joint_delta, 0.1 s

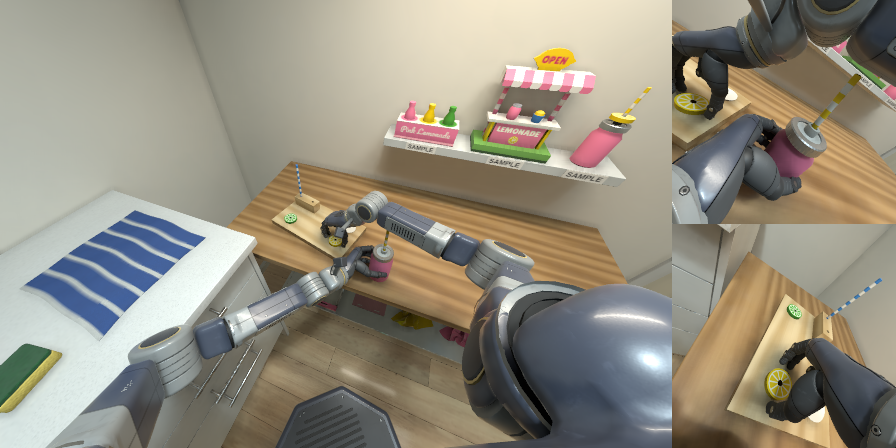R joints 49 60 -86 78 62 -50 -3, 582 -186 35, 0 1 -100, 86 51 0, 60, tips 15 9 125, 23 84 125, 6 84 125, -10 40 67, -21 39 60. L joints -2 46 -87 63 33 1 93, 425 -282 57, -30 -89 -35, -95 32 0, 57, tips 15 -11 124, 21 -82 125, 4 -84 125, -12 -84 121, -28 -80 109. Torso joints 559. Base. Head -19 47. Camera 110 -27 641, 65 -22 -73, -32 -95 0

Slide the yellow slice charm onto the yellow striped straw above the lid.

R500499500499499501500497t500504500i500496500m500496500r500500500l500500500 L500501499499501500501485t502459489i499522496m501515497r500506499l500500500 B500500500
